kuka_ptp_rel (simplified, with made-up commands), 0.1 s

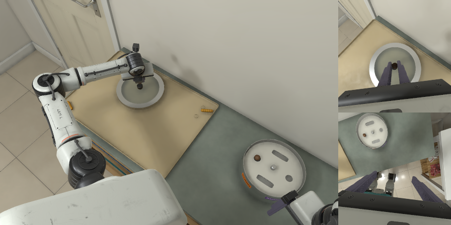R joints 119 31 -79 88 -64 115 -114, 416 -145 1155, 0 0 -100, 0 -100 0, 128. L joints 67 98 -76 99 66 -75 79, 361 669 877, 13 41 -90, 95 -30 0, 20. Torso joints 317. Base. Camera 155 -80 1808, 22 48 -85, 89 -46 -3

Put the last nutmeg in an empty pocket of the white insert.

L: PTP_REL {A1 0.02, A2 -1.13, A3 1.02, A4 3.07, A5 -0.49, A6 -1.28, A7 0.41}
L: GRIP(0.2)
